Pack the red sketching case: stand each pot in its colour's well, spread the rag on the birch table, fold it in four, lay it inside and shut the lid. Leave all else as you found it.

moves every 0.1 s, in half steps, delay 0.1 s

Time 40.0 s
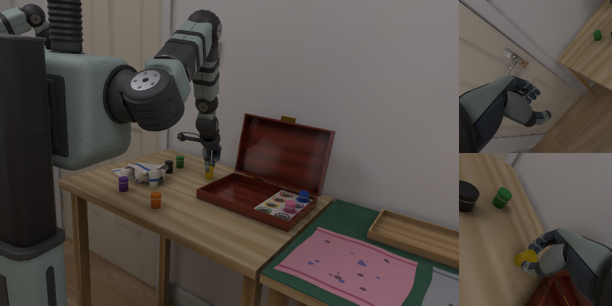C518 R492609547500600501523499597024t513519605i520556605m505557606r491534555e485496493 L371554578500600500440500420036t513485604i518436605m504436605r490436602e310519517

Rt500508498m500496499
Rt501513497i499498498m500494498r500500497
R502496498t501509499i500499499m500496499
R502482498t501508499i499497499m500495499
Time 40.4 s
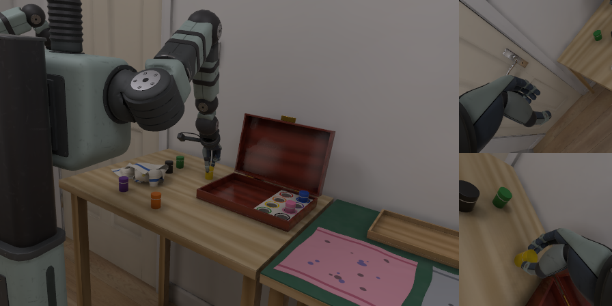C518 R492609547500600500523500597022t513521604i520555605m505557605r492534554e485496493 L371554578500600500440500420036t513485604i518436605m504436605r490436602e310519517

R503462496t501509498r500500498
R506440491t500510498i499495499m500494498r500500498
R514426480r500500498
R534434459r500500498
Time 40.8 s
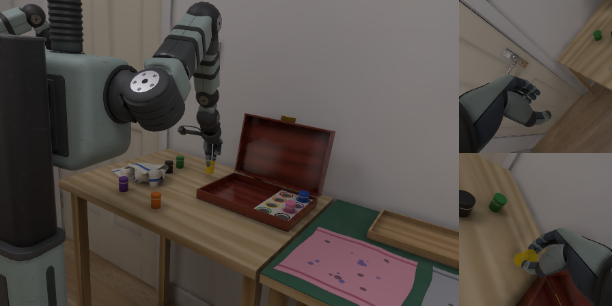C518 R493599546500600501523499597022t513521604i520555605m506557606r492534551e484487486 L371554579500600500440500420036t513485604i518436605m504436605r490436602e310519517

R551456440500502502500r500500498
R561480427500504502500
R566494424498504500500t501511497r500501498
R566498422498504500500
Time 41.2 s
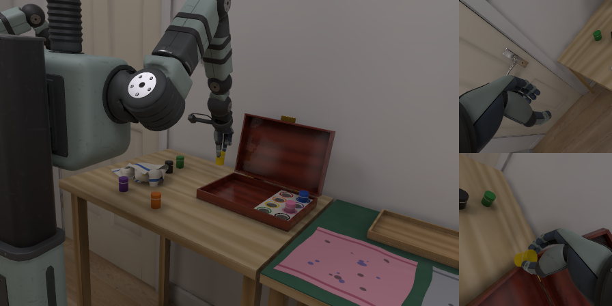C518 R505591532500600500525500597022t513521605i520555605m506557605r492534549e493480475 L371554578500600500440500420036t513485604i518436605m504436605r490436602e310519517

R564498422500504500500
R564500422500504500500
R564500422500504500500t500510498m499494498r500501499
R564500422500504500500
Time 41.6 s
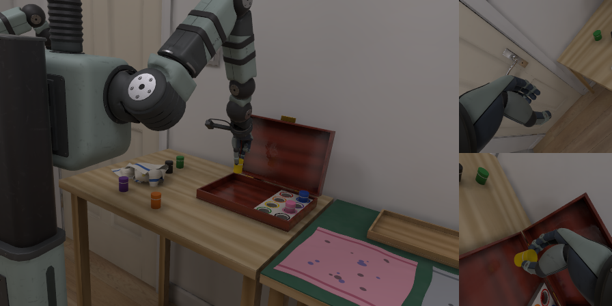C518 R519591516500600500528500596022t513521604i520555605m506557605r492535548e506479463 L371554578501600500440500420036t513485604i518436605m504436605r490436602e310519517

R566498422500504500500
R564500422500504500500
R562504426500504500500
R556522437t501511498
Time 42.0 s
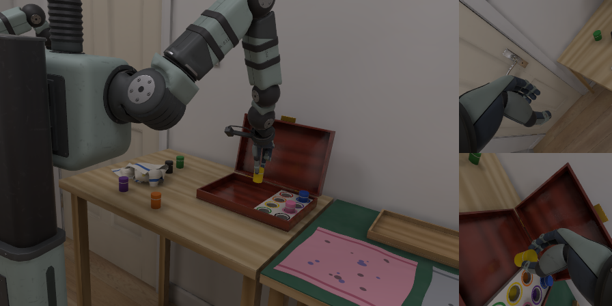C518 R531591501500600500530500595022t513521604i520555605m505557605r491536547e513479451 L371554578501600500440500420036t513485604i518436605m504436605r490436602e310519517

R543540449498502500500m500493498
R526542470t500511497
R508534489t500512497
R501518496
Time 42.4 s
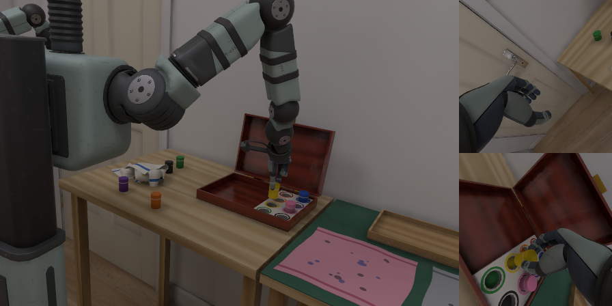C518 R541598490499600500532501595022t513521605i520555605m505557605r491536547e521485445 L371554578500600500440500420036t513485604i518436605m504436605r490436602e310519517

Ri500495498m500493497
hold
hold
Rt501513496i499495499
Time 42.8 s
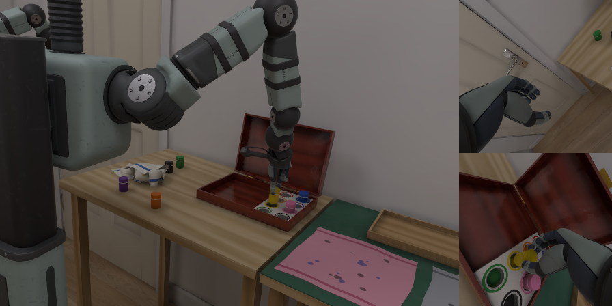C518 R541601489500600499532501595022t513521605i520555605m505557605r491536547e523487445 L371554578500600500440500420036t513485604i518436605m504436605r490436602e310519517

hold
Rt501514496m500492497
hold
hold
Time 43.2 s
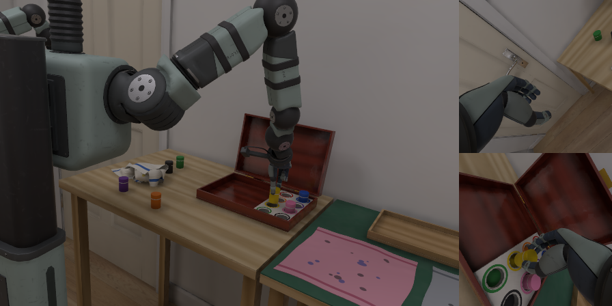C518 R541601490500600499532501595021t513522604i520555605m505557605r491536547e523487445 L371554578500600500440500420036t513485604i518436605m504436605r490436602e310519517

hold
R498500500
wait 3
R496506497
R494514497e515516496
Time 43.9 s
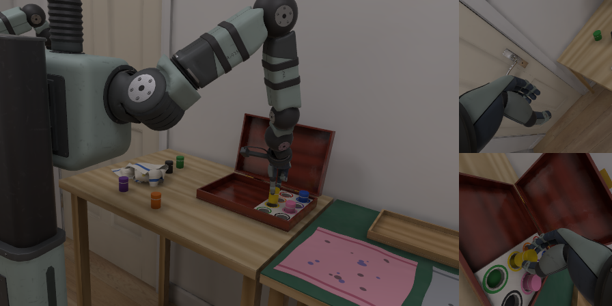C518 R541601490500600499532501595021t513522604i520555605m505557605r491536547e523487445 L371554578500600500440500420036t513485604i518436605m504436605r490436602e310519517

R496520497502500500500e517520497
R500522498e516522503
R500520498
R500516500
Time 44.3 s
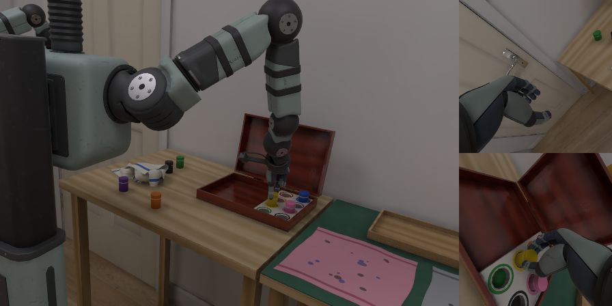C518 R540606489500600500532500595021t513522604i520555605m505557605r491536547e527492445 L371554578500600500440500420036t513485604i518436605m504436605r490436602e310519517

R500510500
R500504500
hold
hold
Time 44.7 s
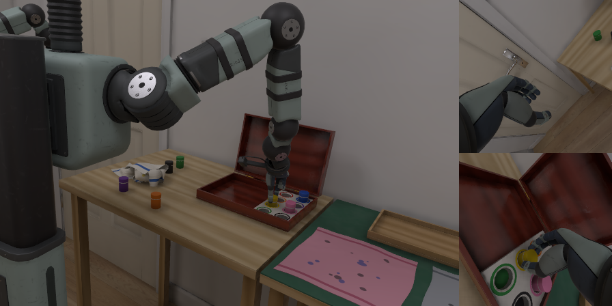C518 R540607489500600500532500595021t513521604i520554605m505556605r491536547e527493445 L371554578500600500440500420036t513485604i518436605m504436605r490436602e310519517

Rt500511498i499496499m500495499
Rt500504500i500499500m500498500
R500502498t501500500i500501500m500501500
R500500498t500500499
Ri500502500m500501500
R500496498t500500499m500502500
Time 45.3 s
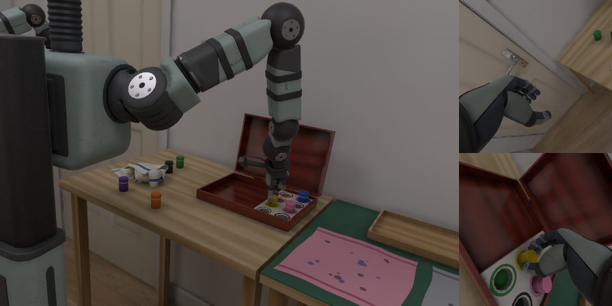C518 R540607490500600500532500595025t513518604i520555605m505557605r491536547e527493446 L371554578500600500440500420036t513485604i518436605m504436605r490436602e310519517

R498480498t500498500i500503500m500503500
R496462499t500494500i500508500m500507500r500499502
R484448509500496500500i500508500m500507500r500499504
R466442522500492500500i500507500r500499504
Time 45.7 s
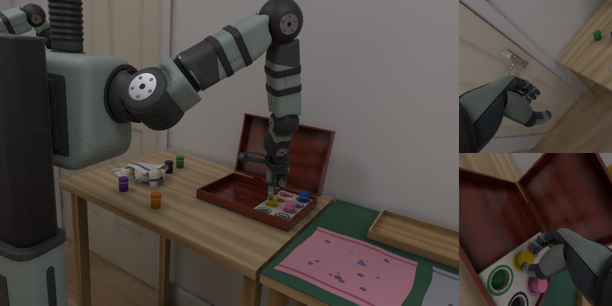C518 R540603490500600500532500595030t513517604i520559605m505560605r492536547e525489445 L371554578500600500440500420036t513485604i518436605m504436605r490436602e310519517

R444462539500488500500r500499505
R426486554500486500500r500499504
R418500561498484500500r500499504
R418502561500482500500r500500502
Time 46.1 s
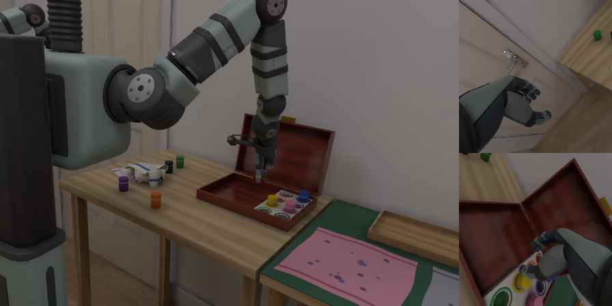C518 R526595500500600500522500597040t513513604i520565605m505565605r492534554e515482454 L371554578500600500440500420036t513485604i518436605m504436605r490436602e310519517

R419500559500482500500
R419498559502484500500
R419498559502484500500
R420498561500482500500
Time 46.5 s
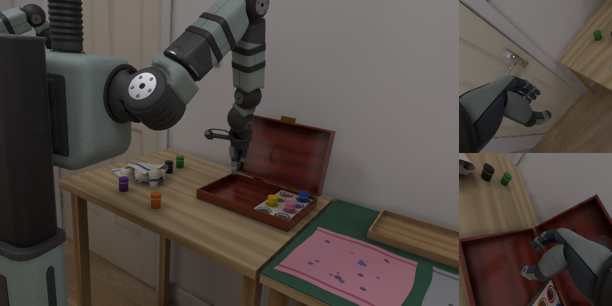C518 R508595514500600500509500600040t513512604i520566605m505565605r492534555e506481467 L371554578500600500440500420036t513485604i518436605m504436605r490436602e309519517

R420500561500482500500
R419500559500484500500
R419500559502484500500
R421498559502482500500
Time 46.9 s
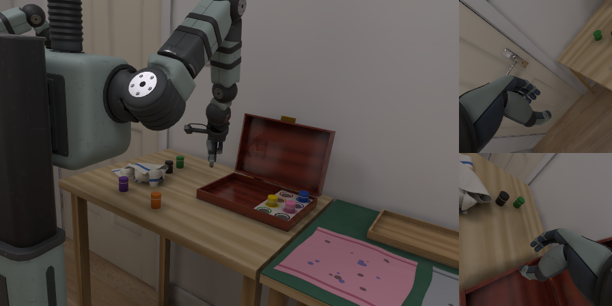C518 R490595528500600500496500600040t513512604i520566605m505565605r492534555e493482478 L371554579500600500440500420036t513485604i518436605m504436605r490436602e309519517

R421498559500482502500
R421498559500484500500
R421498559502484500500
R423502558502484500500
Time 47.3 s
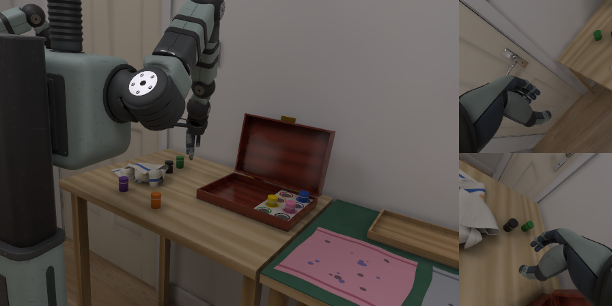C518 R474595540500600500484500599040t513512604i520566605m505565605r492534555e484484484 L371554578500600500440500420036t513485604i518436605m504436605r490436602e309519517

R430512553500484500500
R439524544500486500500e482542533
R463530526e507542528
R486530508e513534520
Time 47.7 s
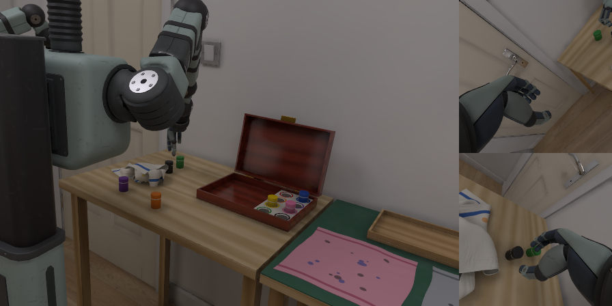C518 R458598553500600500473500596040t513512604i520566605m505566605r492534555e477491491 L370554578501600500440500420036t513485604i518436605m504436605r490436602e310519517

R498518500e506520511
Re501508504
hold
hold
